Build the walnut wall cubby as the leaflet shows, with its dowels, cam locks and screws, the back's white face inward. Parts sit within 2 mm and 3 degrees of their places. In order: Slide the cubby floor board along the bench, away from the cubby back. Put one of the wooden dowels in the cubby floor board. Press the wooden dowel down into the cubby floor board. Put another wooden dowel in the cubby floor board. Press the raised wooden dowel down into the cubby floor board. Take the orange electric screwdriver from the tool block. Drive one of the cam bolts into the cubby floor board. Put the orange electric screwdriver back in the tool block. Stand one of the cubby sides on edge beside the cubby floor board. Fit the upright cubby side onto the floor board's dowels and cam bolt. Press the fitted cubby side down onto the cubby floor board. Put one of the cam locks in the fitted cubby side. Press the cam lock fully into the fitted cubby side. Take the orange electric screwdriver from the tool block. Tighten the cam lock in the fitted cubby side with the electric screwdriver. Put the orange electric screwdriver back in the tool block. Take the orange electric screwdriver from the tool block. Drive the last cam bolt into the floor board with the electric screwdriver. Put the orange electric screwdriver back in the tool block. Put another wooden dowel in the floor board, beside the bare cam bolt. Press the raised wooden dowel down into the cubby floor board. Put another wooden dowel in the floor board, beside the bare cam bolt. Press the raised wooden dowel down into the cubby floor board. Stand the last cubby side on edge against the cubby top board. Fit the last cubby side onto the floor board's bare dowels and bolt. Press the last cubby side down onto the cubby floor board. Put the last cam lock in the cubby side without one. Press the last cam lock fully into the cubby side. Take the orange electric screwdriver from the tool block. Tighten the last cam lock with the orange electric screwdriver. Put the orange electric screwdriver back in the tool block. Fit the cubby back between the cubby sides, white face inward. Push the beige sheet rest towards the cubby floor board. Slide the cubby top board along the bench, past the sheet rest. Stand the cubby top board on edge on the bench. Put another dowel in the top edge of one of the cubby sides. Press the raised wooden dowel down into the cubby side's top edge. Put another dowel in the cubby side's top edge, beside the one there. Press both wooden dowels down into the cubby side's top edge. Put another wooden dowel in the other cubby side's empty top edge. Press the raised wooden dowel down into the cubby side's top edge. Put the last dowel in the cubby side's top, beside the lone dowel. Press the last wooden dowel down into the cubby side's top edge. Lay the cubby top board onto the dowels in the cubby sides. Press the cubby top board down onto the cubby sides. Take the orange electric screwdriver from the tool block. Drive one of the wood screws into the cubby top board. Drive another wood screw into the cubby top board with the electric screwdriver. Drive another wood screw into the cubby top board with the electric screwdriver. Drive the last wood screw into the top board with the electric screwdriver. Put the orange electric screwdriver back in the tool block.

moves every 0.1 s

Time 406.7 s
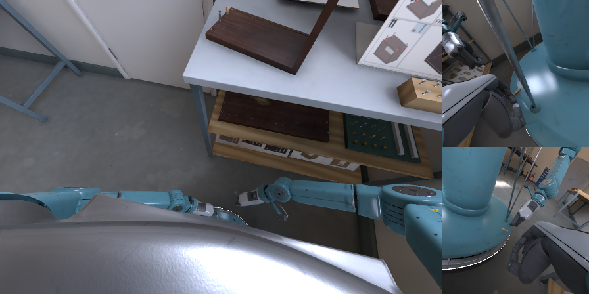C569 R527680250499598479400499502000t518538606i519550607m507544568e602585248 L483697240500598481400500499003t518467607i518442608m507455563e408600249 E512569

L500504500
L499507500
L499507500
L499506499
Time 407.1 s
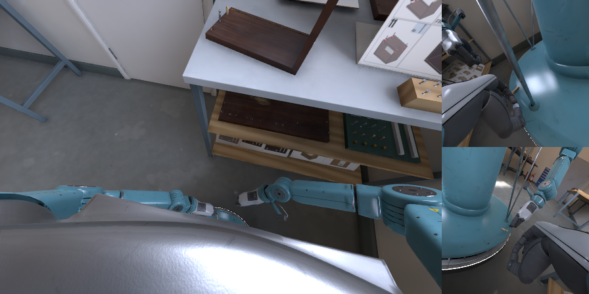C569 R527680250499598479400499502000t518538606i519550607m507544568e602585248 L483699240500598481400500499003t518467607i518442608m507455563e409600250 E512569

L500505500
L500504500
L500502500
L500501500
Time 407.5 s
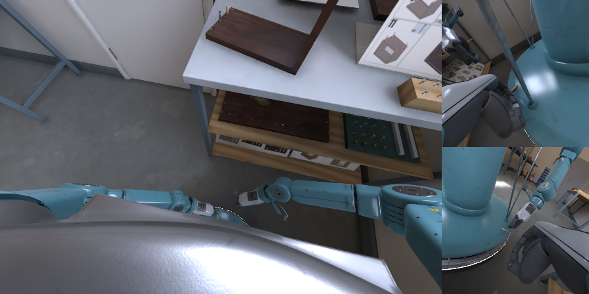C569 R527680250499598479400499502000t518538606i519550607m507544568e602585248 L483700240500598481400500499003t518467607i518442608m507455563e411601251 E512569

hold
hold
hold
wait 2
Lt500497499i501504498
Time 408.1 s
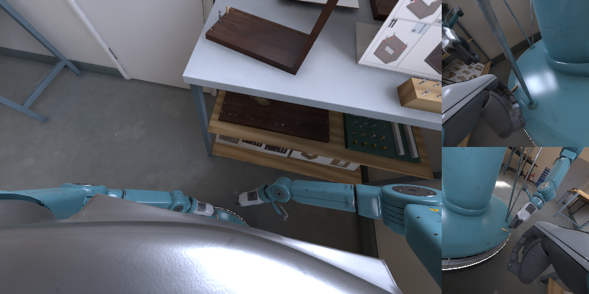C569 R527680250499598479400499502000t518538606i519550607m507544568e602585248 L483700240500598481400500499003t518467607i518442608m507455563e411601251 E512569

Lt500501500i500501500
Li500499500
Lt500502500i500498500
L500501500500500499500t500502500i500497500
Lt500503501i500497500
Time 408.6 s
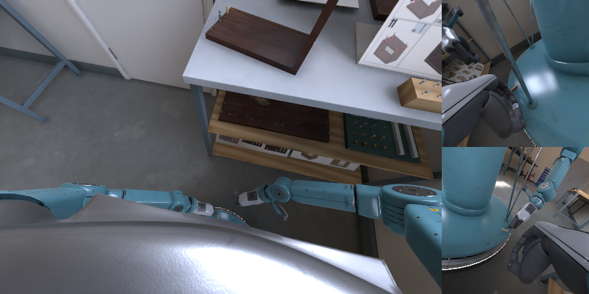C569 R527680250499598479400499502000t518538606i519550607m507544568e602585248 L483701240500598481400500499006t518469607i518440608m507455563e411601252 E512569

Lt500505500i499493499m500501504
Lt500503500m500501506
L500500500m500500506
Li500499500m500500506
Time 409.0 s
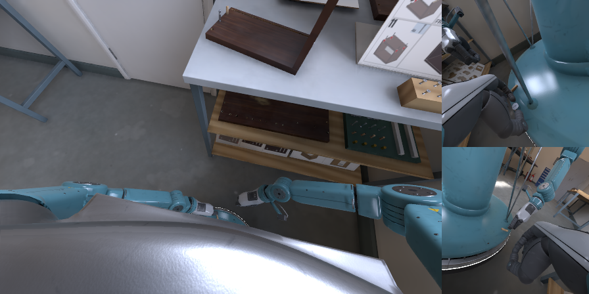C569 R527680250499598479400499502000t518538606i519550607m507544568e602585248 L483701240501598481400501499013t518473607i517434607m507456568e411601252 E512569

Lm500501505
Lm500501504
hold
hold
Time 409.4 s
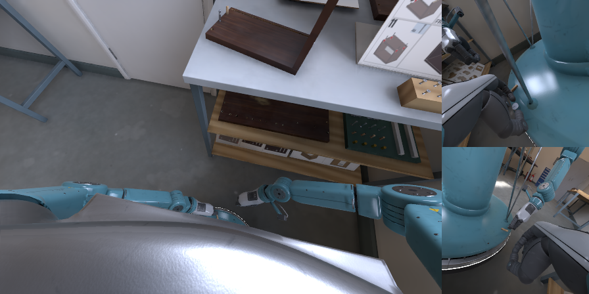C569 R527680250499598479400499502000t518538606i519550607m507544568e602585248 L483701240501598481400501499013t518473607i518434607m507457573e411601252 E512569

Ri500500499m500500501 L500493500
Rt500497500i499505500m500500502 L499485500
Rt500493502i499511501m500501504 L496482502
Rt500492501i499512501 L492482507500499500500
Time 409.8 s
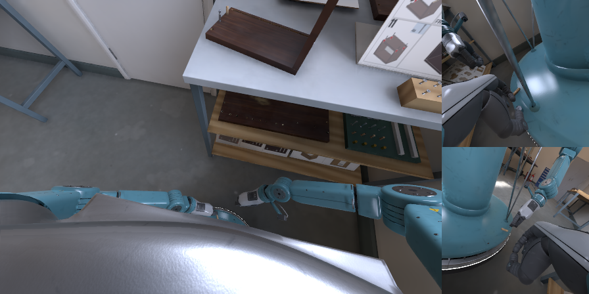C569 R527680250499598479400499502000t518536606i519556607m507544570e602585248 L482696240501598481400501499013t518473607i518434607m507457574e407599250 E512569

Rm500500502 L482483514
R498500500m500500502 L473483520499498500500
R491502498500498500500m500499503 L469483524499498500500
R483505496501495500500 L468482524499498500500
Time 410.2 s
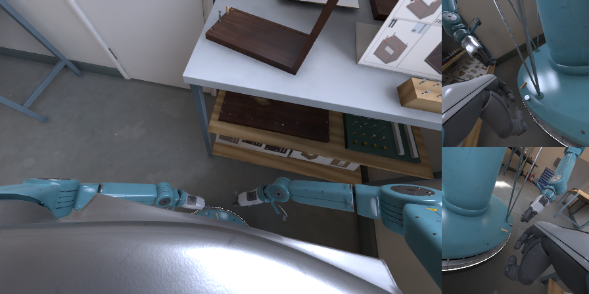C569 R526681250499598479400499501009t518530606i518564608m507544573e601585248 L473688247501598480400500497013t518473607i518434607m507457574e396592255 E512569

R473508493501491500500e475511512 L468482525499498500500
R465510491502488500500e467513514 L469483524499498500500
R461511490502487501500 L475487519
R460511489502488501500 L483491513
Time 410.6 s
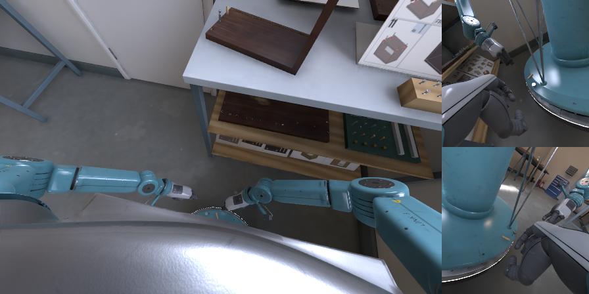C569 R515684247501598481401499488009t518530606i518564608m507544574e588591253 L461682256501598480400500494013t518473607i518434607m507457574e388581264 E512569

R461512490502488501500 L492495507500499500500
R464512490502489501500
R473513491501492501500 L500500500
R482515491501495500500
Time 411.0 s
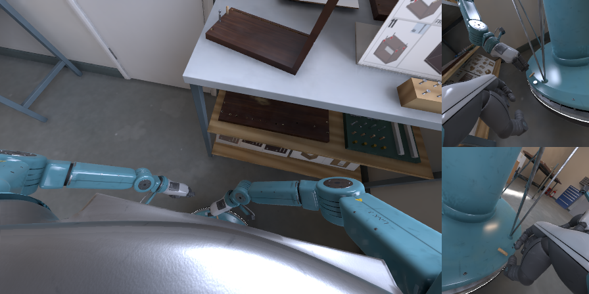C569 R498690242503599484404498471009t518530606i518564608m507544574e572596253 L458680259502598480400500493013t518473607i518434607m507457574e387579266 E512569

R490516493501497500500
R496515494
R499509496
R500503498
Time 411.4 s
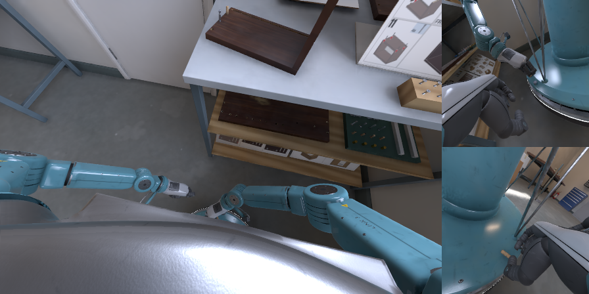C569 R495696239503599485405498468009t518530606i518564608m507544574e566599249 L458680259502598480400500493013t518473607i518434607m507457574e387579266 E512569

hold
hold
hold
hold
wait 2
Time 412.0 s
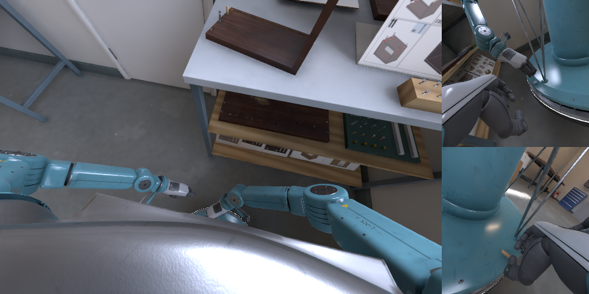C569 R495696239503599485405498468009t518530606i518564608m507544574e566599249 L458680259502598480400500493013t518473607i518434607m507457574e387579266 E512569

hold
R500505501
R500509501
R499509500
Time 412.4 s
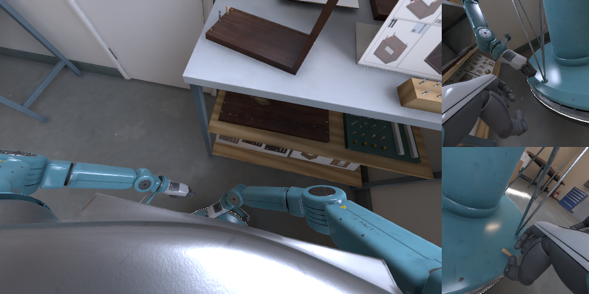C569 R496697240503599485405498468009t518530606i518564608m507544574e565600248 L458680259502598480400500494013t518473607i518434607m507457574e387579266 E512569

R499508500
R500507501
R500505500
hold
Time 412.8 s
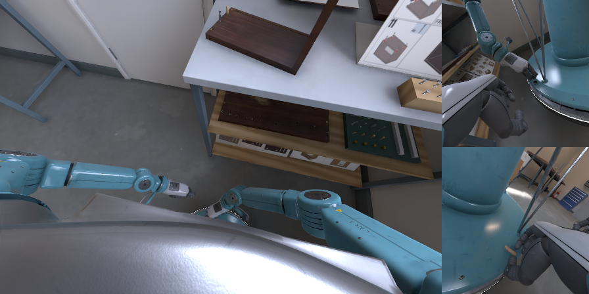C569 R495701240503599485405498468009t518530606i518564608m507544574e562601246 L458680259502598480400500494013t518473607i518434607m507457574e387579266 E512569

R500501500
hold
R500500500
Rt500502500i500498500
Rt500505500i500495500
